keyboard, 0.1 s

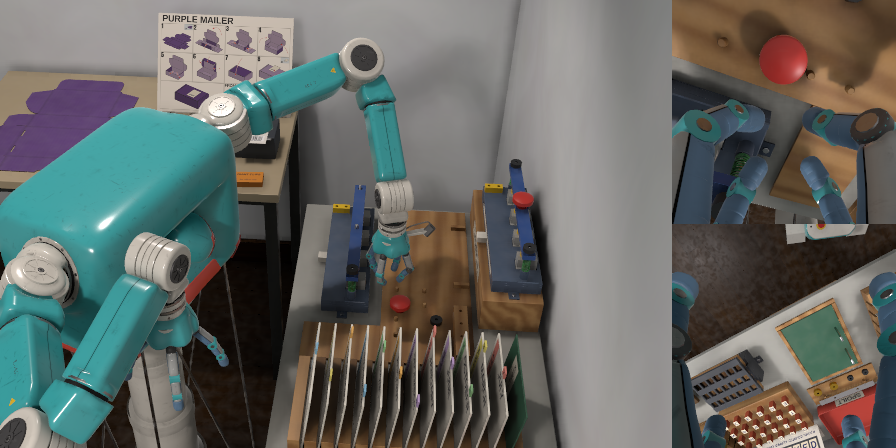R -237 986 890, 0 100 0, 98 0 20, 126, tips 0 -73 123, 72 0 123, 0 72 123, -72 0 123. L 129 1268 1424, 0 100 1, 88 1 -48, 37, tips 0 25 123, 26 0 124, 0 -26 123, -25 0 124. Base. Camera 1388, 1 62 78, 100 -1 0

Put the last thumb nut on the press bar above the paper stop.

L> d7 f3 s2 q4
